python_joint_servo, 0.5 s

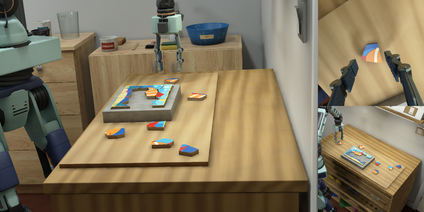R joints -56 47 -3 89 2 44 126, 355 448 78, 0 0 -100, 96 28 0, 63. Torso joints 413. Base. Camera 1510 -1038 491, -61 74 -29, 78 62 -7
arm.servo_j([-0.978, 0.823, -0.047, 1.559, 0.043, 0.760, 2.203])
arm.gripper.move(0.063)
torso.move(0.413)
base.move(0.000, 0.000, 0.000)

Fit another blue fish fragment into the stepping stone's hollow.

arm.servo_j([-0.978, 0.890, -0.047, 1.551, 0.049, 0.700, 2.199])
